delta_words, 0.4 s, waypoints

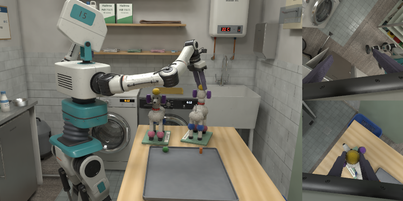R 302 321 1538, 31 94 16, 44 0 -90, 42. L -484 184 2041, 0 100 0, 68 0 -73, 128. Base. Camera 621, 0 25 97, 100 -1 0

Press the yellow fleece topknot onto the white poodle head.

R near 1 tipnear 1 open 11 L right 0 B500500500
